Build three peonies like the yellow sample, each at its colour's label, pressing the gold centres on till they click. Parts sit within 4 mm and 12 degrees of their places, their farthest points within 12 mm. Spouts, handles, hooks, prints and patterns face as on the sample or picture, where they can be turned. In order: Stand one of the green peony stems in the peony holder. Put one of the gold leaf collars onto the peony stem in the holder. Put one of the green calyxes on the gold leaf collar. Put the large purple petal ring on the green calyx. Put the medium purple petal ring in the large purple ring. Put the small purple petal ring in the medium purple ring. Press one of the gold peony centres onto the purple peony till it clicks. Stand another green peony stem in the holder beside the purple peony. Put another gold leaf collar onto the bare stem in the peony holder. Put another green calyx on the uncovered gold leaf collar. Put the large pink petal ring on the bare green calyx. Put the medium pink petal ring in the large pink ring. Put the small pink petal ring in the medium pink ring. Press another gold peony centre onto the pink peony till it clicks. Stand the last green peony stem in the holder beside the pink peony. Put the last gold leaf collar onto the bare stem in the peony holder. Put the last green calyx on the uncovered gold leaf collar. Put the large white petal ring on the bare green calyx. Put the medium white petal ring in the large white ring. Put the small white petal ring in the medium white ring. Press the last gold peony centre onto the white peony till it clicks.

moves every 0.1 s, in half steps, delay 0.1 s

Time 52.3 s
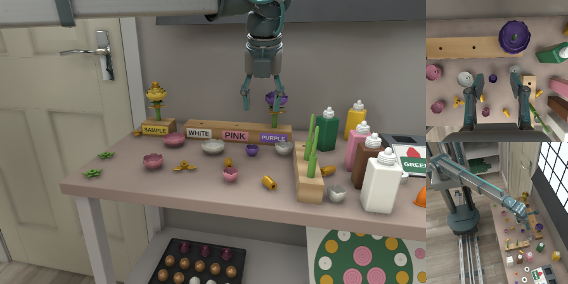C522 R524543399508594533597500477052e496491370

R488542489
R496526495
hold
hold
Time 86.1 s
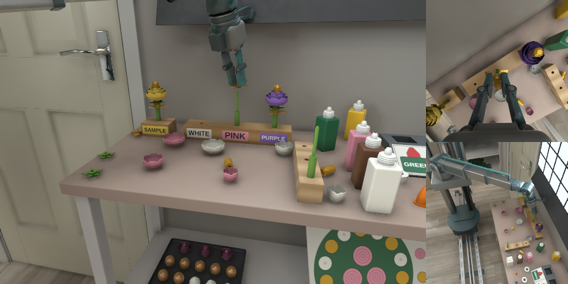C522 R515529424524594525572500431016e480478396

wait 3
R502508499
R502518499
R502530499
R500542500
R500552500
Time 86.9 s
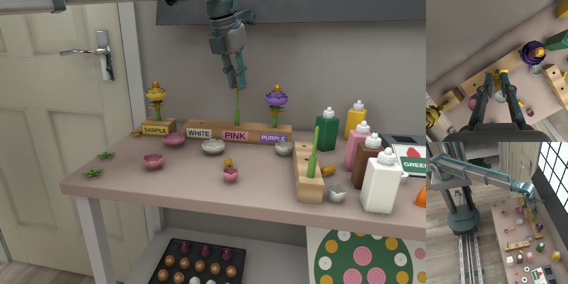C522 R515532423524594525572500431016e480481396

R500560500
R500560500
R500552500
R500536500
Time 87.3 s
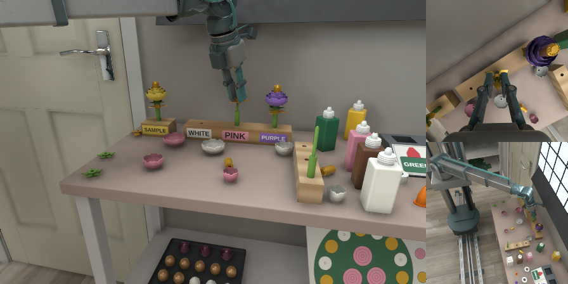C522 R515541423524594525572500431016e480489396

R500522500
R500510500
hold
hold
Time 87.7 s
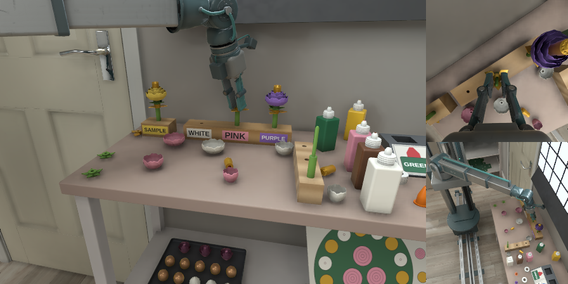C522 R515545423524594525572500431016e480492396

hold
R500500500500500500510
hold
hold
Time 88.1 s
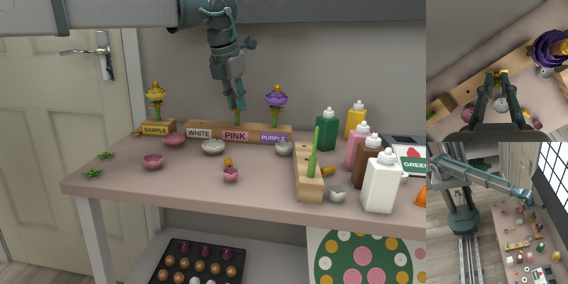C522 R515545423524594525572500431022e480492396

hold
R496498498
R487488488
R469480474500496500500
